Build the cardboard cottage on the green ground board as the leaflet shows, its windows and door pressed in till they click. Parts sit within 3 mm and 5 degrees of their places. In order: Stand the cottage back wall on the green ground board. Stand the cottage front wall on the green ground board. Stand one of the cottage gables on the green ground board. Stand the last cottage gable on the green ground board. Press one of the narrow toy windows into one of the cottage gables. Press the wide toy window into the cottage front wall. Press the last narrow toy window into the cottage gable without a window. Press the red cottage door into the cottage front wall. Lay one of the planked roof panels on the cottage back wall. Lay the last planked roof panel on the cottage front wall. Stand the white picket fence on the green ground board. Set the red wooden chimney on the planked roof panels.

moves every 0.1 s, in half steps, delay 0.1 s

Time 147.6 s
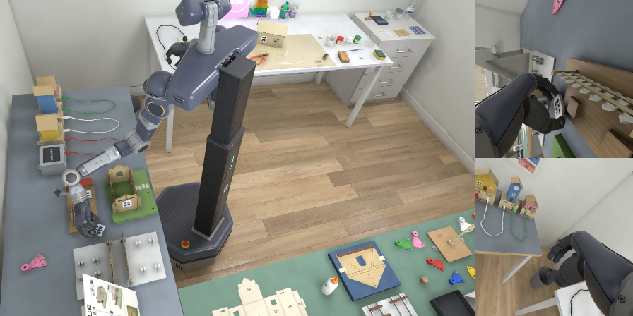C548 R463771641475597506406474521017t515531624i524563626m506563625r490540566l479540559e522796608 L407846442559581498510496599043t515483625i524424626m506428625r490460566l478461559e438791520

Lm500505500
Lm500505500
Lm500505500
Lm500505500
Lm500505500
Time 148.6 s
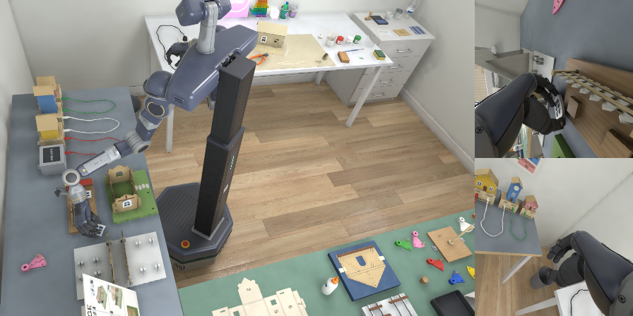C548 R463771641475597506406474521017t515531624i524563626m506563625r490540566l479540559e522796608 L407846442559581498510496599035t515484625i524424626m506444625r490460566l478461559e438791520

Lm500505500
Lt501494499i499503499m500500499r500500499
Lt501493499m500499499r500500498l501499498
Lt500493499i500504499m500500499r500500497
Li500505500r500500497l501500497
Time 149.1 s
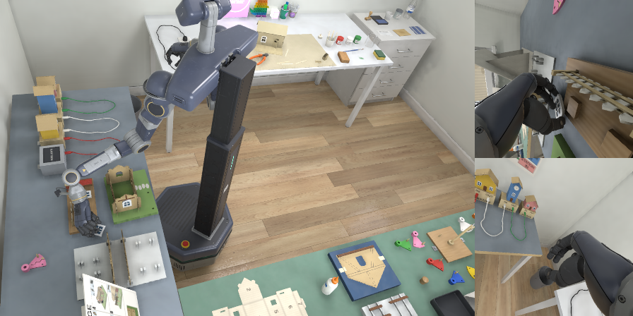C548 R463771641475597506406474521017t515531624i524563626m506563625r490540566l479540559e522796608 L407846442559581498510496599031t515482624i524424625m506447624r490460565l479460558e438791520

Lt500495500l500500498
L502496499r500499498l500500498
L502492499t501496500
L500486500
L500480500
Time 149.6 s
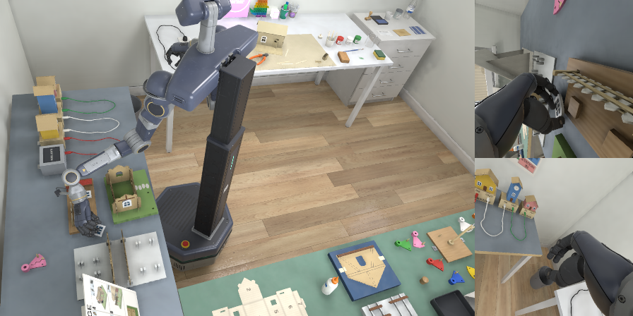C548 R463771641475597506406474521017t515531624i524563626m506563625r490540566l479540559e522796608 L407845441559581498510496599030t514482624i524424626m506448624r490459561l479460555e438791520

L502474499
L503472501e496496509
L503472501
L502474499
L502480499
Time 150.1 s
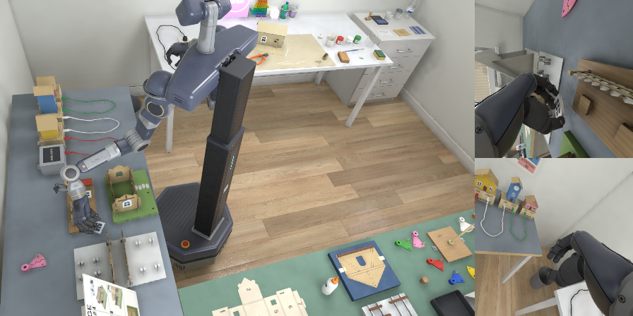C548 R463771641475597506406474521017t515531624i524563626m506563625r490540566l479540559e522796608 L407838442559581498510496599030t514482624i524424626m506448624r490459561l479460555e438790521

hold
hold
hold
L501504502496502498500
L499512507492504498500
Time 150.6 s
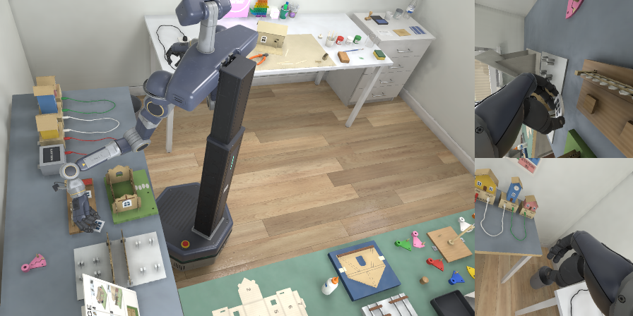C548 R463771641475597506406474521017t515531624i524563626m506563625r490540566l479540559e522796608 L407836441559581497510496599030t514482624i524424626m506448624r490459561l479460555e438791521

L497520515486506496500t502495499
L496526518483508494500
L495530516484508493500
L498528513487506493500
L499524507
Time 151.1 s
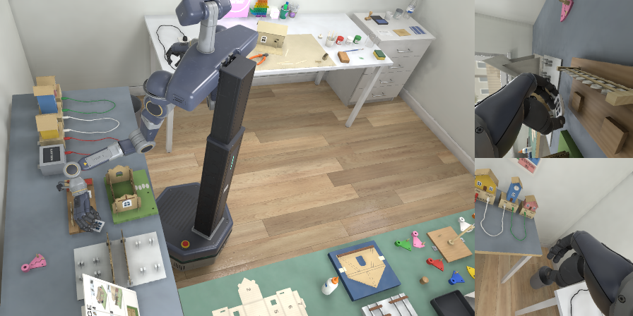C548 R463771641475597506406474521017t515531624i524563626m506563625r490540566l479540559e522796608 L406843445563576483516508598030t515481624i524424626m506448624r490459561l479460555e444792521

L500520504497502499500
L501512502
L502504499500500500500
hold
hold
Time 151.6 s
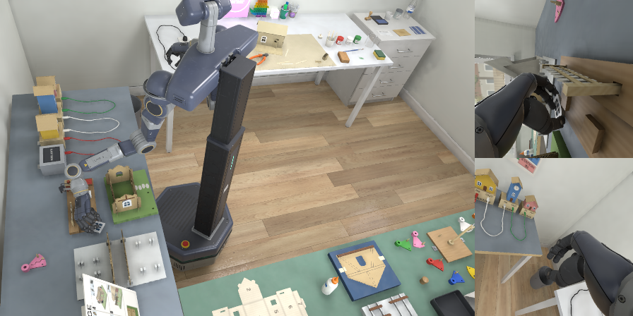C548 R463771641475597506406474521017t515531624i524563626m506563625r490540566l479540559e522796608 L405846446563575480518511598031t515482624i524424626m506448624r490459561l479460555e444793521

L503494498
L504486500
L506478499
L506470499
L506464499
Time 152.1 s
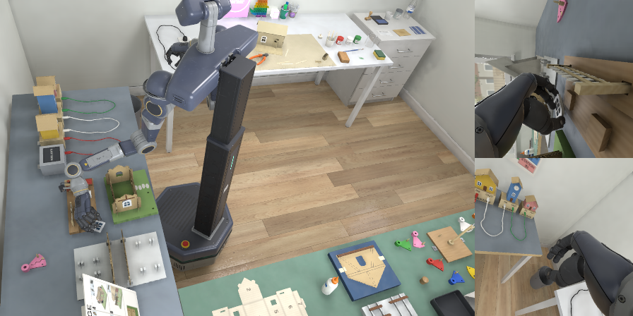C548 R463771641475597506406474521017t515531624i524563626m506563625r490540566l479540559e522796608 L406843445563575480518511598031t515482624i524424626m506448624r490459561l479460555e445793521

L504462500
L503464498
L503470498
L504484500
L503494501
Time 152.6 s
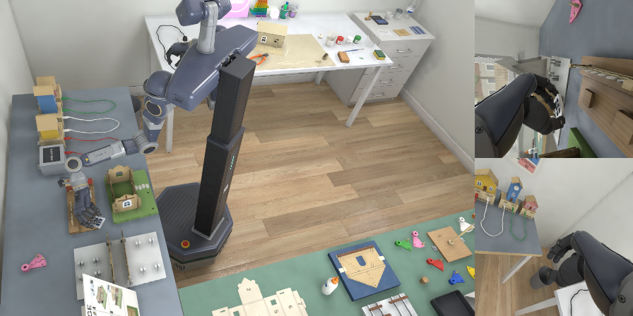C548 R463771641475597506406474521017t515531624i524563626m506563625r490540566l479540559e522796608 L407834445563575481518511598031t515482624i524424626m506448624r490459561l479460555e447793522

hold
hold
L514482497504498511500
L527464494510496522500
L535454494513496527500
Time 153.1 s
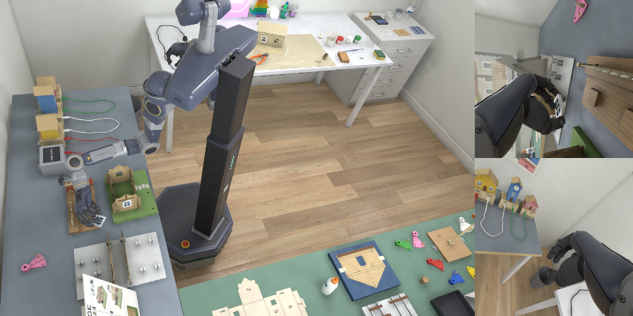C548 R463771641475597506406474521017t515531624i524563626m506563625r490540566l479540559e522796608 L409830445557580484515508598031t515482624i524424626m506448624r490459561l479460555e451794521

L538450494513496532500
L538446494513496534500
L537448493513496534500
L536450491514494533500
L536452491513494534500
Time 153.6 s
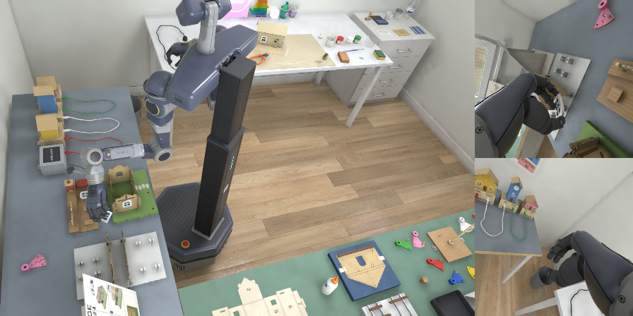C548 R463771641475597506406474521017t515531624i524563626m506563625r490540566l479540559e522796608 L418817443530595497510500600031t515482624i524424626m506448624r490459561l479460555e464796514

L536454491511494535500
L536456491511492535500
L534458490511492535500
L534460490508492535500e539496487
L531464489508492535500e541494491
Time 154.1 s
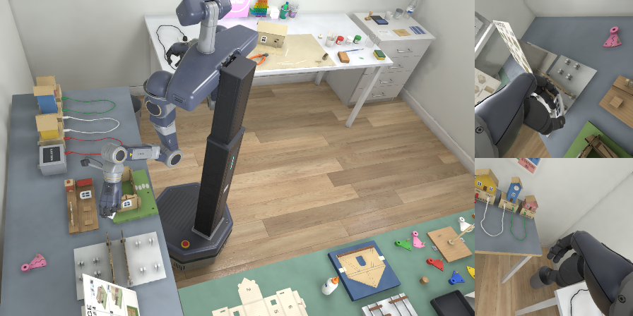C548 R463771641475597506406474521017t515531624i524563626m506563625r490540566l479540559e522796608 L426805441497600507504493600031t515482624i524424626m506448624r490459561l479460555e476796509

L531466489508490535500e531494501
L530468488506488535500e524496510
L527472487505488536500t500495500
L524476486504486535500
L522480485501486534500
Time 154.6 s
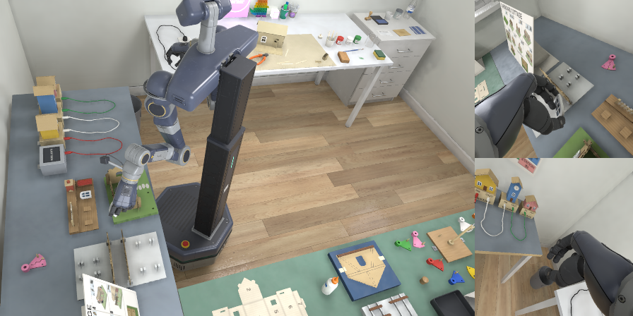C548 R463771641475597506406474521017t515531624i524563626m506563625r490540566l479540559e522796608 L432797438464593510496488599031t515482624i524424626m506448624r490459561l479460555e483794511

L519484485500484532500
L518486483500482532500
L513492483497482531500
L511498482494480531500
L508502482494476531500
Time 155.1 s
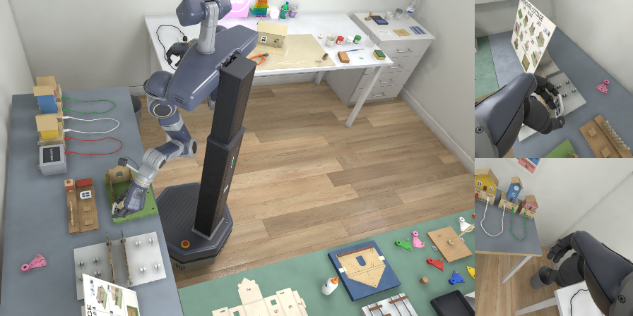C548 R463771641475597506406474521017t515531624i524563626m506563625r490540566l479540559e522796608 L435793433437578500484487598031t514482624i524424626m506448624r490459561l479460555e491791521

L504506479493476529500
L502510478491474526500
L497516479492472523500
L494522478491472521500
L492526477489472520500
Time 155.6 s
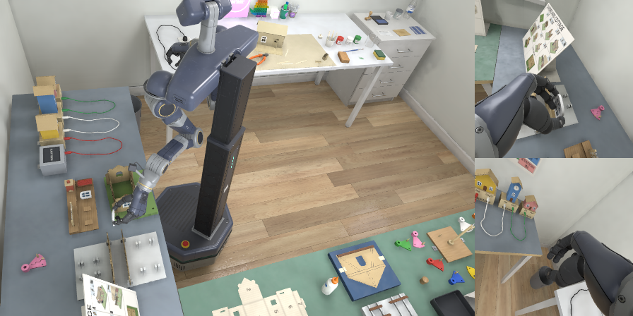C548 R463771641475597506406474521017t515531624i524563626m506563625r490540566l479540559e522796608 L434796426423560477463487592031t514482624i524424626m506448624r490459561l479460555e494787531

L489524481490474515500
L489520485493478511500
L494512490494488506500
hold
hold
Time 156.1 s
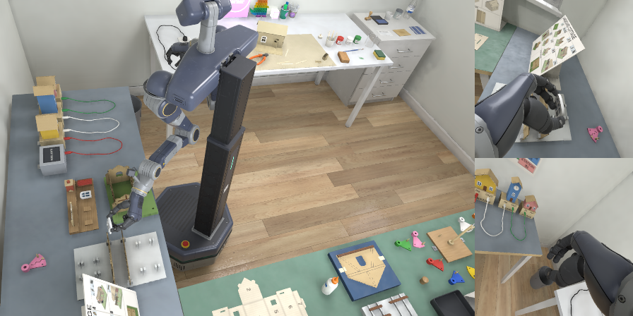C548 R463771641475597506406474521017t515531624i524563626m506563625r490540566l479540559e522796608 L432800423423551462450490586031t514482624i524424626m506448624r490459561l479460555e490787535

hold
B500497500
B501489499
B502478499
B502466498
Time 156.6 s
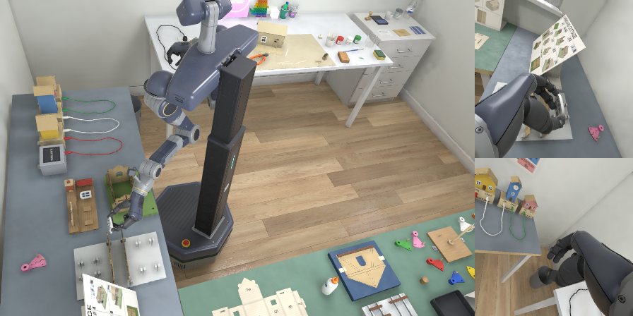C548 R465770644475597506406474521017t515531624i524563626m506563625r490540566l479540559e524796612 L433801426423552463451489586031t514482624i524424626m506448624r490459561l479460555e492787540

R506502510 B503456498
B503448497
L502498503 B504442497
B504439496
B504438496
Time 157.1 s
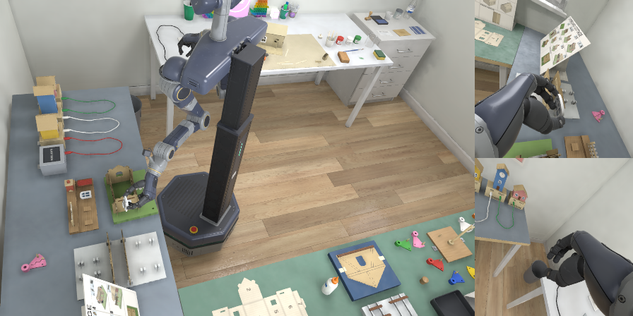C548 R478771672475597506406474523017t515531624i524563626m506563625r490540566l479540559e536796639 L444800454423551463452489587031t514482624i524424626m506448624r490459561l479460555e504787566

B504439497
B504442497
B503447497
B503454497
B502464498
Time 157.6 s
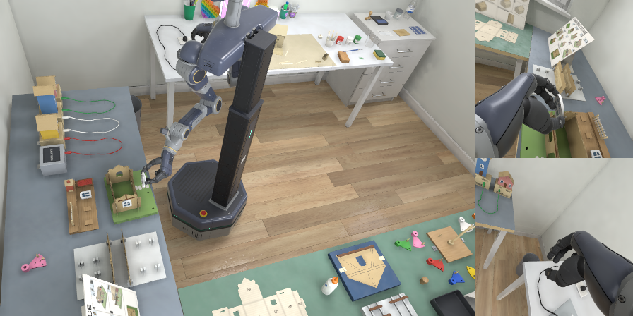C548 R492771701475597506406474524017t515531624i524563626m506563625r490540566l479540559e550796666 L455800483422551464453490588031t514482624i524424626m506448624r490459561l479460555e516787594

B502475499
B501487499
Lt502495499
hold
hold
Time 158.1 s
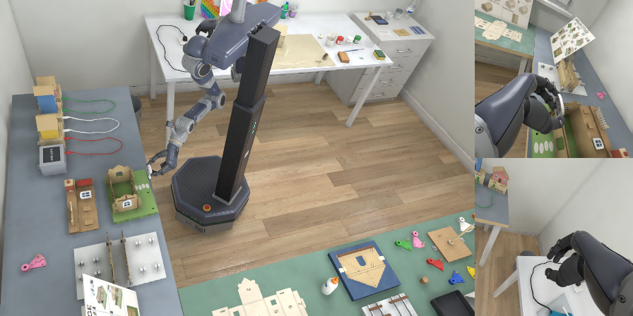C548 R495771706475597507406474524017t515531624i524563626m506563625r490540566l479540559e553796672 L457801489422552464453489588031t515482624i524424626m506448624r490459561l479460555e519787600

hold
hold
hold
hold
hold
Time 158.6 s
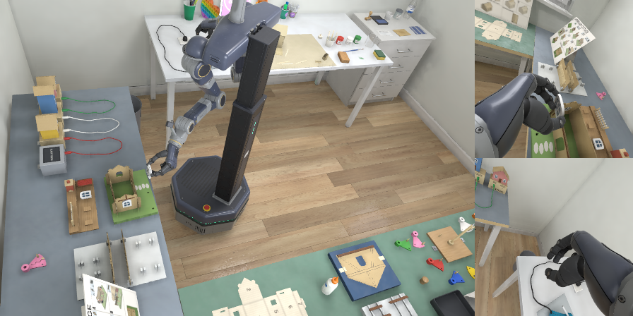C548 R495771707475597506406474524017t515531624i524563626m506563625r490540566l479540559e553796672 L458800489422551464453490588031t515482624i524424626m506448624r490459561l479460555e519787600

R501500497
R502508499e500510500 L502508499e500510500
R500524500e501524502 L502524499e500524500
R500538500e498538497 L500540500e500536500
R502550499e485544478 L500550500e501540502
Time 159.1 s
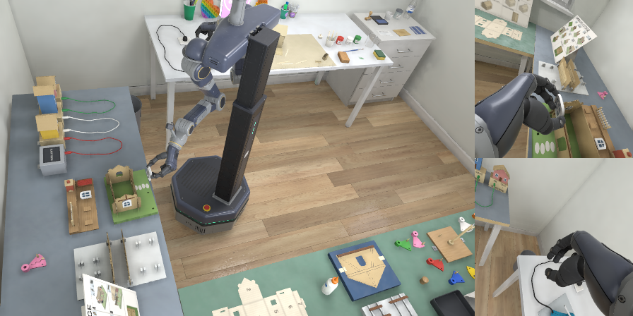C548 R495776707475597506406474524017t515531624i524563626m506563625r490540566l479540559e552800671 L458805489422551464453489588031t515482624i524424626m506448624r490459561l479460555e519791600

R502552499e484546477 L500552500e501542502
R501546497e495544491 L502546499e500542500
R501540497e505542504 L502540499e500542500
R502540499e502542503 L502540499e500542500
R501540502e503542505 L500540500e500542500
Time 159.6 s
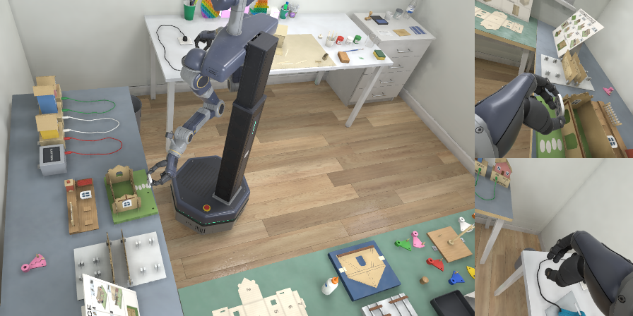C548 R495789707475597507406474524017t515531624i524563626m506563625r490540566l479540559e551813668 L458818489422551464453490588031t515482624i524424626m506448624r490459561l479460555e519803600

R500530500e517538525 L500532500e499542498
R501514497e519524530 Le499530498
Re508508514 L502502499
Lt500495500
R500500500
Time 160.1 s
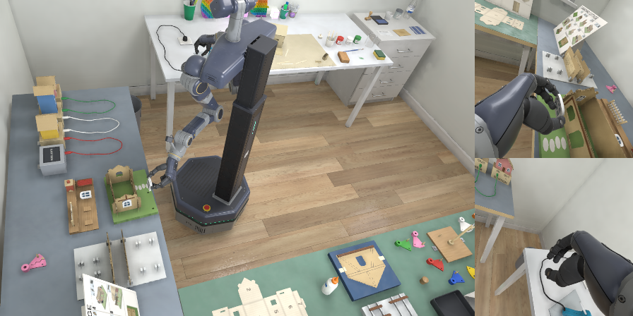C548 R495793707475597507406474524017t515531624i524563626m506563625r490540566l479540559e553818672 L458822489422551464453490588031t515482624i524424626m506448624r490459561l479460555e519809600

hold
L499502498
L494510497
L484520493
L477530488498500501500
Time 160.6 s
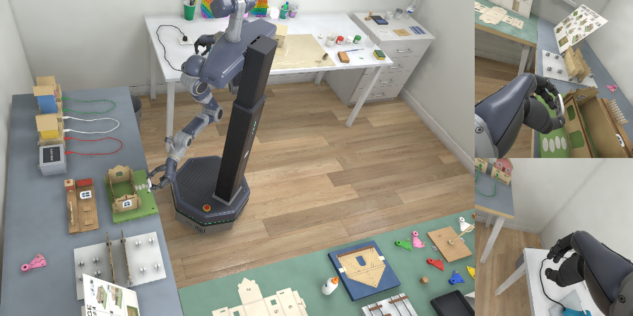C548 R495793707475597507406474524017t515531624i524563626m506563625r490540566l479540559e553818672 L456824488422551464453490588031t515482625i524424626m506448624r490459561l479460555e518810599

L472538486498498501500
L469536485
L473528488
L478518489
L481512490
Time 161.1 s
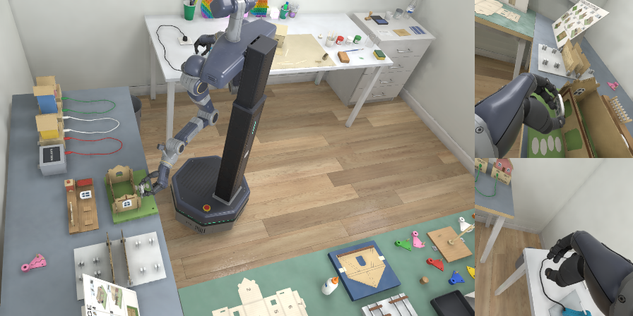C548 R495793707475597507406474524017t515531624i524563626m506563625r490540566l479540559e553818672 L448832485422551463452490587031t515482625i524424626m506448624r490459561l479460555e512813596

L487506493
hold
hold
L500500500499500503500
L499498498
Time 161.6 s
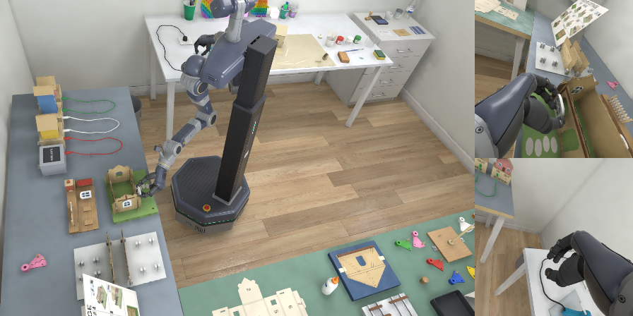C548 R495793707475597507406474524017t515531624i524563626m506563625r490540566l479540559e553818672 L446833484422550463452490587031t515482625i524424626m506448624r490459561l479460555e511813595

L498498497500502504500
L498498497500502504500
L499500498
L497500499
hold
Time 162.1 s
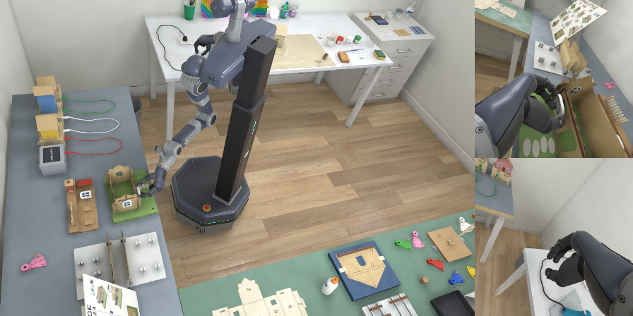C548 R495793707475597507406474524017t515531624i524563626m506563625r490540566l479540559e553818672 L445833484420548464454489588031t515482625i524424626m506448624r490459561l479460555e511813594

L498500501
L499500498
hold
L502500496
hold
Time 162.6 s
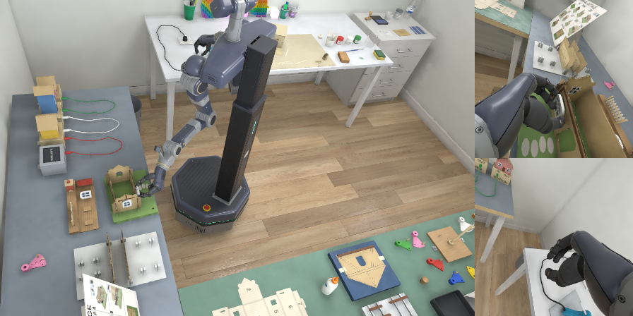C548 R495793707475597507406474524017t515531624i524563626m506563625r490540566l479540559e553818672 L445833483420548464453489588031t515482625i524424626m506448624r490459561l479460555e511814594

L502502499
L500504500
L498506501
L500506500
hold
